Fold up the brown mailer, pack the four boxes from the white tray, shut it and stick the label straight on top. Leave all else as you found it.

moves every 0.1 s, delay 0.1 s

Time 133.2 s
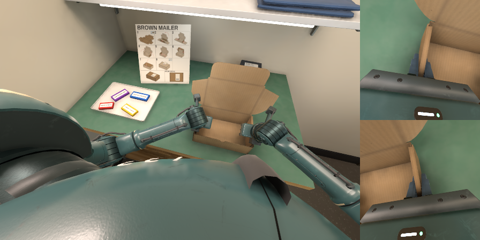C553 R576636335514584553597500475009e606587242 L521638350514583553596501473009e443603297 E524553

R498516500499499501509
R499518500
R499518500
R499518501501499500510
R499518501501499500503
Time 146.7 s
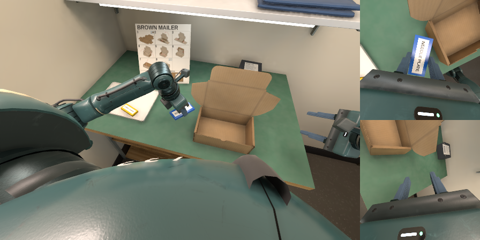C553 R602593318486563576518426565051e631547206 L506615347528594522561500421044e422585313 E524553

L563500482501477500500
L563500484500477499500
L563501484500477499500
L561505484500478500500
L555513485500480500500
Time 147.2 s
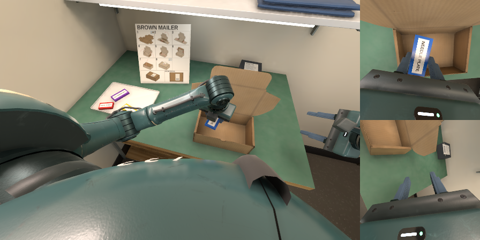C553 R602594318486563576518426565051e631547206 L539615337516594531588500453044e460592312 E524553

L537527490501487499500
R500500500 L518540495501494499500
L505545499500498499500
L500542500
L499532500
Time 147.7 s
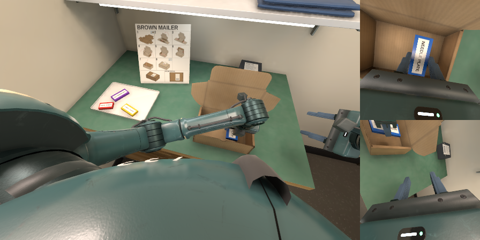C553 R602594318486563576518426565051e631547206 L556630332509593535596501473044e478593304 E524553

L499521501
L499510500
hold
hold
L500500500500500500500
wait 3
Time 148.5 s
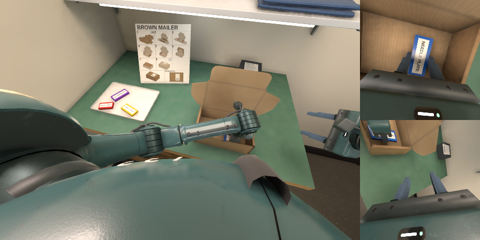C553 R602594318486563576518426565051e631547206 L556639332510593535596500472044e477595302 E524553

L500500500500500500513
hold
hold
hold
hold
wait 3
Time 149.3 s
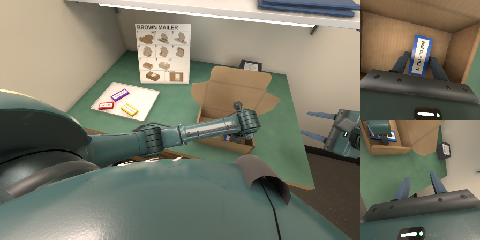C553 R602594318486563576518426565051e631547206 L556639332510593535596500472057e477595302 E524553

L500498500
L499483500
L498465500
L495454501
L488453503500501500504
L472463508500502500500
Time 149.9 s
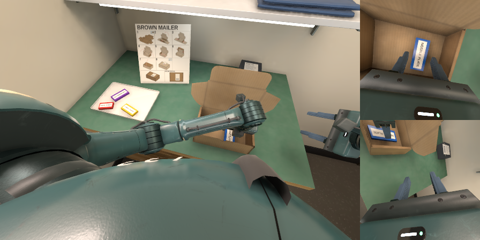C553 R602594318486563576518426565051e631547206 L555627332510593535596500472057e477593304 E524553

L454478513501504500504e460502515
L443491516502506500500e444505513
L438498517502506499504
L438501517501506499500
L438501517502506500503
